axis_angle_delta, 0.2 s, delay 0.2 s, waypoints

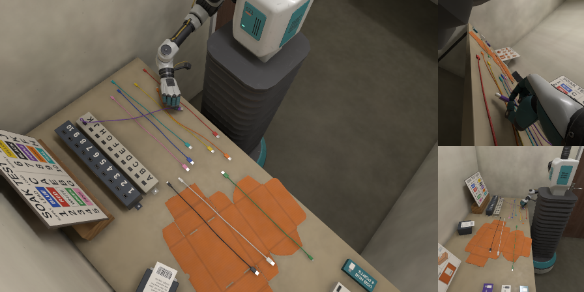R 297 -141 842, 44 42 -79, 32 75 58, 0, tips 17 38 106, 19 51 108, 7 45 64, -10 43 57, -22 42 52. Base. Camera 755 381 2041, -36 -20 -91, -68 73 11

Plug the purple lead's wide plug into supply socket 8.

position: 0.1 0.0 0.1; rotation: -0.02 0.44 0.90 0.4; thumb: 0.0 0.0 -0.1; index: 0.0 0.4 -0.2; middle: 0.0 0.0 0.5; ring: 0.0 0.0 0.3; little: 0.1 -0.1 0.3
base: 0.0 0.0 0.0
